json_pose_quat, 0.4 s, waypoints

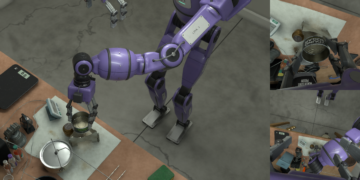R 514 -88 468, 0 0 -100, 0 100 0, 128. L 771 -4 145, 34 17 -93, -44 90 0, 76. Camera 1345 662 1492, -49 -35 -80, -61 79 3
{"right": {"position": [0.514, -0.088, 0.468], "rotation": [0.000, 0.000, 1.000, 0.001], "gripper": 0.128}, "left": {"position": [0.771, -0.004, 0.145], "rotation": [0.186, -0.224, 0.956, 0.045], "gripper": 0.076}}

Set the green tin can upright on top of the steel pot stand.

{"left": {"position": [0.773, -0.003, 0.128], "rotation": [0.185, -0.223, 0.956, 0.044], "gripper": 0.067}}
